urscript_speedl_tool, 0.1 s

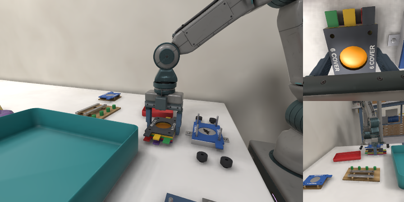R 43 215 429, 1 100 0, 95 -1 -32, 84. Base. Camera 231, 1 28 96, 100 -2 0

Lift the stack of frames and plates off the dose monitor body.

speedl(in_tool([0.000, 0.000, 0.016, 0.00, 0.00, 0.00]), a=5)
rq_move(93)
set_base([0.000, 0.000, 0.00])
